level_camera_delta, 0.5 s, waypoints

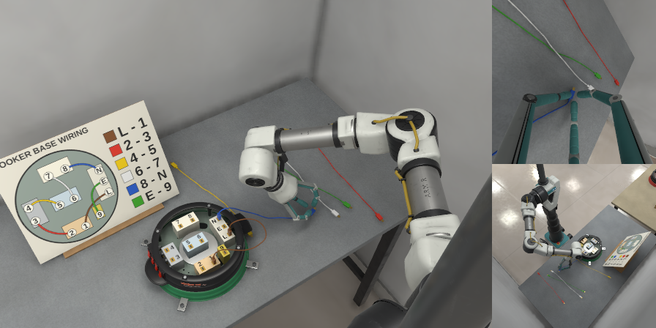R 195 1089 756, 55 82 19, 67 -29 -69, 14, tips 0 -13 200, 12 7 199, -12 7 200. Base. Camera 1127, 1 77 64, 100 -1 0

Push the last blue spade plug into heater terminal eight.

R499503486497472506486t500509498i491495497m510494497 B500500500
